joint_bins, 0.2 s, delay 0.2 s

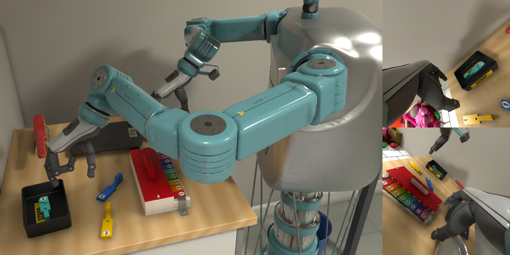R joints 87 14 -82 118 48 -91 76, 409 45 135, 0 0 -100, 91 41 0, 74, tips 15 2 125, 23 91 126, 7 92 125. L joints 89 51 -80 98 47 -92 75, 569 344 137, -4 11 -99, -84 -55 -2, 40, tips 15 -9 124, 15 -84 125, 6 -43 74. Torso joints 330. Base. Camera 233 975 641, 10 -86 -49, -99 -12 0

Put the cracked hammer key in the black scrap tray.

done
